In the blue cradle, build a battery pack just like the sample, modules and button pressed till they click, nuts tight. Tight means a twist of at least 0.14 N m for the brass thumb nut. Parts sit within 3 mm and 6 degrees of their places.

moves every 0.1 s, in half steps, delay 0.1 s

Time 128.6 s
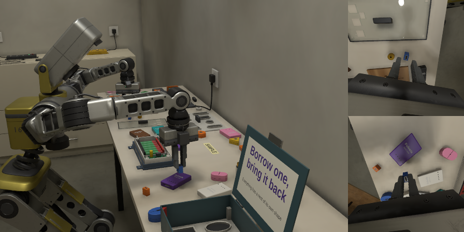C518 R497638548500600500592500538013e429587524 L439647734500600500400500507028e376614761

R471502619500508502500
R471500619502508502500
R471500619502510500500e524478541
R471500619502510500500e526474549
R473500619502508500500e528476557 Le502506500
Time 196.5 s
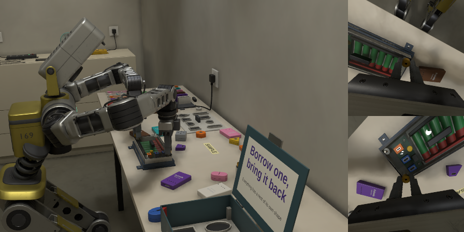C518 R488648597500600500523500597020e461589530 L456648642501600500466501594020e435598711

R502502500502620500500 L500502502501620502500
R502502500502620500500 L499502504500622500500e502514500
R502502500500620500500 L499502504500622500500
R502500500500620500500e495482505 L499502504502620500500
R502500500500620500500 L499502504502620500500
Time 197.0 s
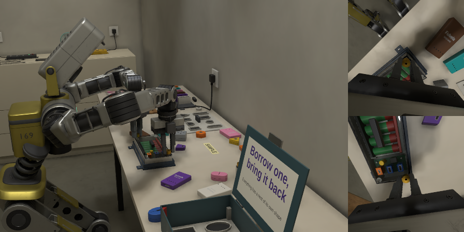C518 R488648597500600500598500522020e459585531 L456648642500600499570501572020e436602711

R502500500500620500500 L501502504502620500500
R502500500500620500500e492480506 L501502504502620500500
R502500500500620500500 L501502504502622500500
R502500500500620500500e500496502 L500502502500622498500e500508500
R502500500500620500500 L500502502500620498500e498490501
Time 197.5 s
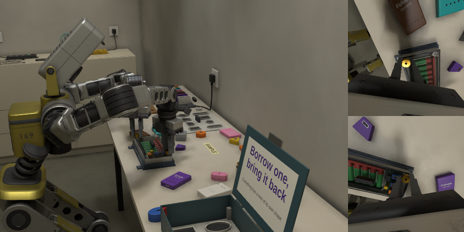C518 R488648597500600500562500422020e458580533 L456648642500600500595500468020e437607710

R502500500500620500500e500498502 L501502502500620500500e497484503
R502500499500620500500e500502500 L501502502500620500500
R500500498500620500500 L502502500500620500500
R500500498500620500500e500502498 L500502500500620498500
R500500498500620500500 L500502500500620498500e500502502
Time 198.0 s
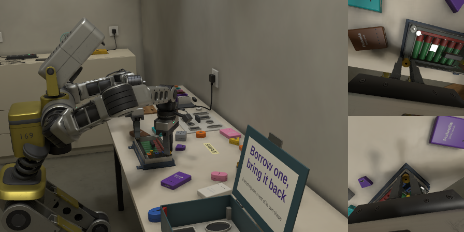C518 R488648597500600500456500410020e457580533 L456648642499600500512500401020e437606710

R500500500500616500500 L500502500500616500500e498486501
R500500500500600500500 L500502500500600500500
R500500500500574500510 L500502500500574500510e500498498
R500500500500514500509 L500502498500516500508
R500500500500454500500 L500502498500454500500
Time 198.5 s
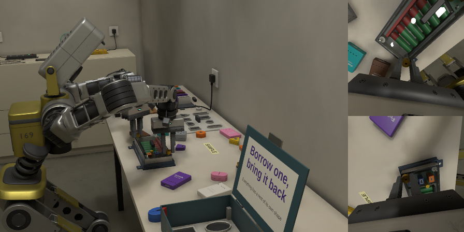C518 R488648597500600500401500484030e457577534 L456648642500600500426500432022e437606711

R500502500500412500500 L500500500500412500500
R502502500500390500500 L500500500500390500500e498486501
R500500500500382500500 L500500500500382500500
R500500500500380500500 L500498500500380500500e496480501
R500502500500380500500 L500500500500380500500
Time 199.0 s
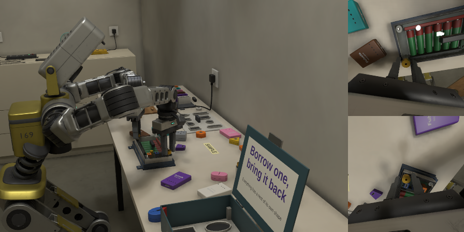C518 R488648597500600500441500419029e458581532 L456648642500600500495500400028e437603711

R500500500500380500500 L500500502500380500500
R500500500500380500500e503512497 L500500500500380500500e496482501
R500502500500380500500 L500500500500380500500
R500502500500380500500 L500500500500380500500
R500500500500382500500e505512497 L500500502500380500500e494480501
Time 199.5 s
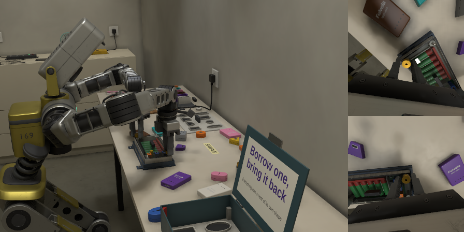C518 R488648597500600500557500418029e460588531 L456648642500600500593500462028e435598711

R500500500500382500500 L500500502500380500500
R500500500500380500500 L500498500500380500500
R500502500500380500500e503512497 L500500500500380502500e494478499
R500502500500380500500 L500500498500382500500
R500500502500380500500 L500500500500382500500
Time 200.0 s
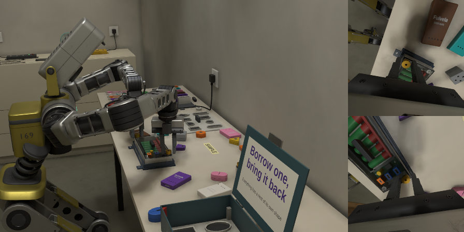C518 R488648597500600500600500504029e461590530 L456648642500600500581500558028e434593711

R500500500500380500500e502510499 L500500500500380500500e492476498
R500500500500380500500 L500500500500380500500
R500502500500380500500 L500500500500380500500
R500502500500382500500e502510499 L500500500500380500500e491472496
R500500500500382500500 L500500500500380500500
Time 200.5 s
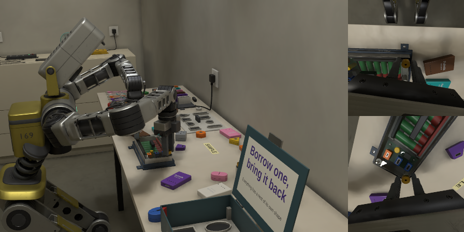C518 R488648597500600500539500592029e462594530 L456648642500600500483500599028e432587710

R500500500500380500500 L500500500500382500500
R500502498500382500500e502508499 L500500500500384500500e488472491
R500502500500398500500 L500500500500398498500
R500500500500422500500 L500500500500420498500
R500500500500456500500 L500500500498456500500
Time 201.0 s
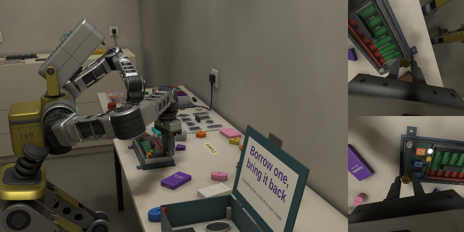C518 R488649597500600500439500579029e462596529 L456648642500600500405500533028e429579708

R500500500500484500500
L500500500500498500500
hold
hold
R500500500500532500472 L500500500500532500472
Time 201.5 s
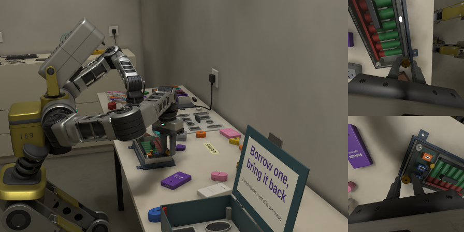C518 R488649597500600500424500565029e463597529 L456648642500600500401500513028e429578707

R500500500500566500500e498490501 L500500500500566500500e505512505
R500500500500592500500 L500500500500592500500
R500500500500610500500 L500500500500610500500
R500500500500618500500e498488501 L500500500500618500500
R500500500500620500500 L500500500500620500500
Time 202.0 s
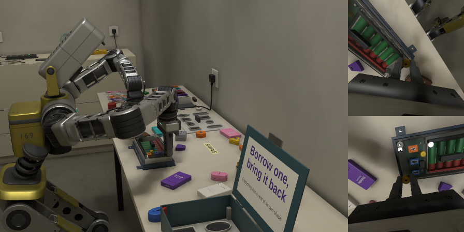C518 R488649597500600500478500598020e462595529 L456648642500600500429500570021e431583709

R500500500500620500500 L498500501500620500500e507522504
R500500500500620500500 L500500502500620500500
R500500500500620500500e496486501 L500500502500620500500
R500500500500620500500 L500498502500618500500
R500500500500620500500 L500498502500618500500e506518501
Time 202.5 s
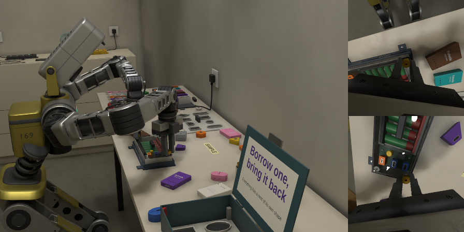C518 R488649597500600500579500562020e462592530 L456648642500600499532501595021e433590711

R502500500500620500500 L500498502500620500500
R502500500500620500500e496486501 L500500502500620500500
R502500500500620500500 L500500502500620498500
R500498500500620500500 L500498502500620498500e504516501
R500498500500620500500 L500498502502620500500
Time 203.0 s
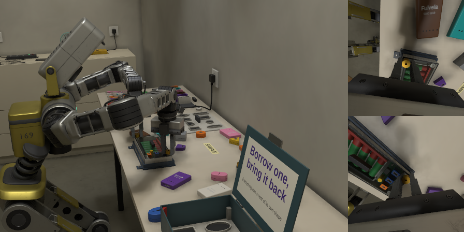C518 R488649597500600500590500456020e461589530 L456648642500600499599500512021e435596711

R500498500500620498500e493482502 L500498502502620500500
R500498500500620498500 L498498501500620500500
R500498500500620500500 L500498502500620500500e502512500
R500498500500620500500 L500498502500620500500
R502498500500620500500e494480507 L500498500500620500500
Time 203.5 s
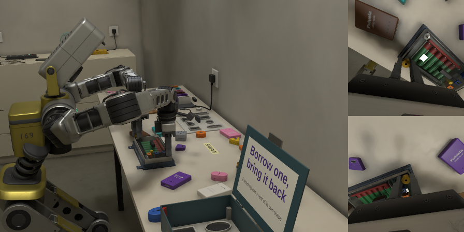C518 R488649597500600500499500400020e459585531 L456649642500600500554500416021e436601711

R502498500500618500500 L500498500500620498500
R500498500500618500500 L500498500500620498500e502510500
R500498500500616500500 L500498500500616500500
R500498500500602500500 L500498500500600500500
R500498500500576500510e492484506 L500498500500574500510
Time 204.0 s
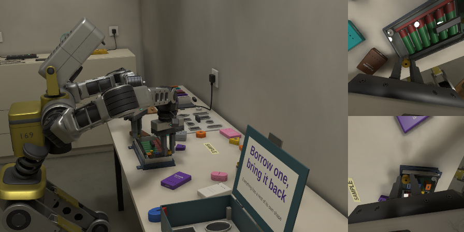C518 R488649597500600500410500456020e458580533 L456649642500600500449500414021e437605711

R500498500500514500508 L498498500500514500507
R500498500500452500500 L498498500500454500500e498488501
R500502500500412500500 L500500500500412500500
R500502500500390500500 L500500500500390500500
R500500500500382500500e506516493 L500500500500382500500
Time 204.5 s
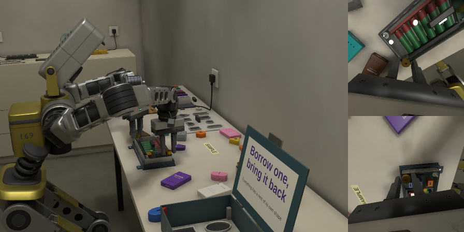C518 R488649597500600500418500443028e458582532 L456648642500600500462500407031e437604711

R500500500500380500500 L500500500500380500500
R500500500500380500500 L500500500500380500500e495480503
R500500498500380500500 L500502500500380500500
R500500500500380500500e503512495 L500500500500380500500
R500500500500380500500 L500500500500380500500
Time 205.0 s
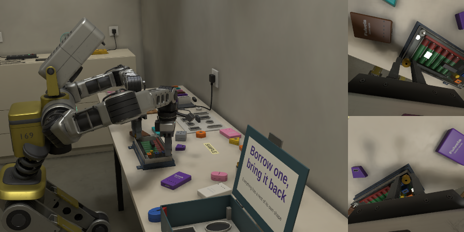C518 R488649597500600500504500400028e460585531 L456648642500600500558500419028e436600711

R500500500500380498500 L500500500500380500500e496482501
R500500500500382500500 L500500500500380500500
R500500500500382500500 L500500500500382500500e494478501
R500500500500380500500 L500500500498382500500
R500500500500380500500e502508499 L500498500500380500500
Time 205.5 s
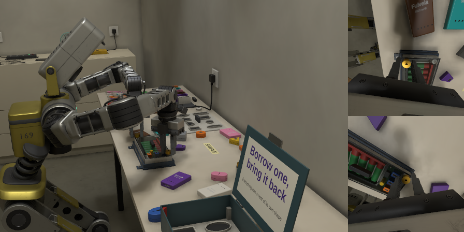C518 R489649597500600500592500460028e461589530 L456648642500600500599500517028e435595711

R500500500500380500500 L500500500500380500500
R500500500500380500500 L500500500500380500500e492476498
R500502500500380500500 L500500500498380500500
R500500500500380500500e502508499 L500498500500380500500
R500500500500380500500 L500500500500380502500
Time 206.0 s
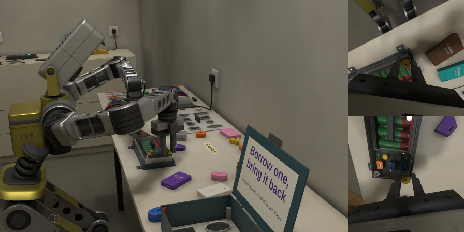C518 R488649597500600500575500566028e462593530 L456648642500600500527500596028e433590710

R500500500500380500500 L500500500500380500500e491474496
R500500500500382500500 L500500500500382500500
R500500500500382500500e502506500 L500500500500382500500
R500500500500384500500 L500500500500384500500
R500500502500398500500 L500500500500398500500e490472491
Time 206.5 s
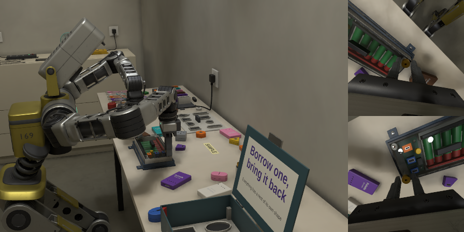C518 R488649597500600500474500597028e462595529 L456648642500600500425500567028e431583709

R500500500500420500500 L500500500500420500500
R500500500500454500500 L500500500500454500500
hold
hold
hold
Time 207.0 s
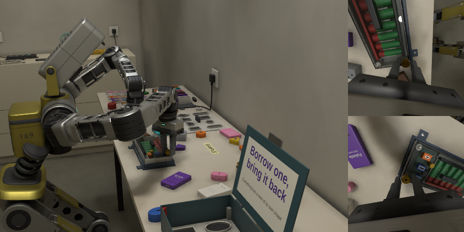C518 R488649597500600500424500565028e463597529 L456648642500600500401500513028e429579707

R500500500500532500472 L500500500500532500472
R500500500500566500500e498490501 L500500500500566500500
R500500500500592500500 L500500500500592500500
R500500500500610500500 L500500500500610500500e508522508
R500500500500618500500 L500500500500618500500
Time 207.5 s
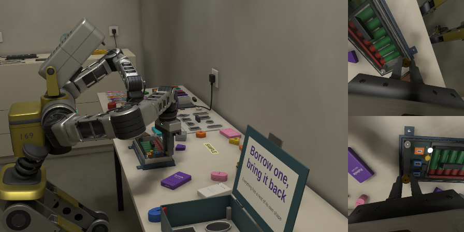C518 R488649597500600500458500591021e462596529 L456648642500600500415500553020e431582708

R500500500500620500500 L500500500500620500500
R500500500500620500500e498486501 L500500500500620500500e506526508
R500500500500620500500 L500500502500620500500
R500500500500620500500 L500500502500620500500
R500500500500620500500e497486503 L500500502500620500500e505520505
